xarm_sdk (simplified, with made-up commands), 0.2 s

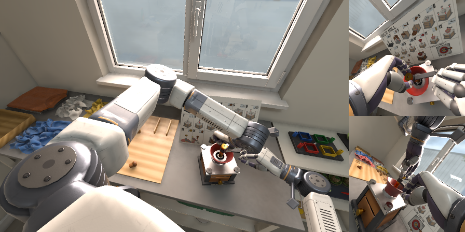R 551 66 183, 0 72 -70, 0 70 72, 2, tips 15 38 124, 21 55 126, 4 55 126, -12 56 122, -27 58 109. L 531 150 217, 0 0 -100, -56 -83 0, 20, tips 15 -29 124, 24 -64 126, 6 -64 125, -10 -40 66, -21 -39 60. Base. Camera 111 55 754, 53 49 -69, 68 -74 0
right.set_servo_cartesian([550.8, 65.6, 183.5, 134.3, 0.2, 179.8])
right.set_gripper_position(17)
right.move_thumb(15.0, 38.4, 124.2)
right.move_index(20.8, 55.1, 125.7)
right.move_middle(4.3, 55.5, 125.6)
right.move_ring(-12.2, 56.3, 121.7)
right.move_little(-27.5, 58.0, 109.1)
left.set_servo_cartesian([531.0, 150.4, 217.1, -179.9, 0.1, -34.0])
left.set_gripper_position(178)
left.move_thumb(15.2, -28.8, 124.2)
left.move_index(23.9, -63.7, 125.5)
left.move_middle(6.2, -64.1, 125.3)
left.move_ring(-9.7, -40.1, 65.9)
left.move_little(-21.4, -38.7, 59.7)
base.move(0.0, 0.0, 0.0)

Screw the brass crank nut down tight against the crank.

right.set_servo_cartesian([550.8, 65.8, 183.7, 134.3, 0.2, 179.8])
right.set_gripper_position(19)
right.move_thumb(15.1, 38.1, 124.3)
right.move_index(20.7, 55.1, 125.7)
right.move_middle(4.4, 55.6, 125.7)
right.move_ring(-12.2, 56.9, 121.7)
right.move_little(-27.1, 58.4, 109.1)
left.set_servo_cartesian([531.2, 150.9, 217.0, -179.9, 0.1, -60.7])
left.set_gripper_position(24)
left.move_thumb(16.2, -44.4, 119.2)
left.move_index(22.5, -55.2, 122.6)
left.move_middle(5.7, -56.5, 122.3)
left.move_ring(-9.7, -40.1, 63.4)
left.move_little(-20.9, -39.2, 57.3)
base.move(0.0, -0.1, 0.0)
